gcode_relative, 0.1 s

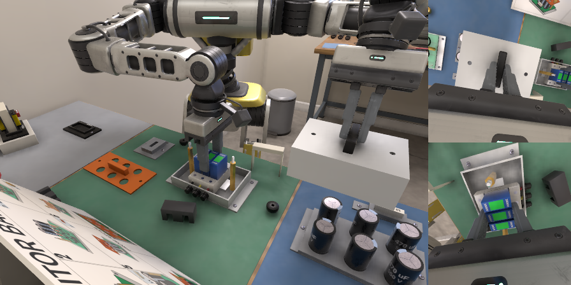R 418 53 67, 0 0 -100, 95 -32 0, 44. L 490 298 205, 40 -13 -91, -32 -95 0, 13. Base. Camera 863 170 408, -82 -20 -54, -22 97 -2

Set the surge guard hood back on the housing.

T1 G91 G1 X-0.1 Y0.4 Z-1.0 A0.0 B0.0 C0.0 S33.9
T2 G91 G1 X0.0 Y0.0 Z0.0 A0.0 B0.0 C0.0 S0.1
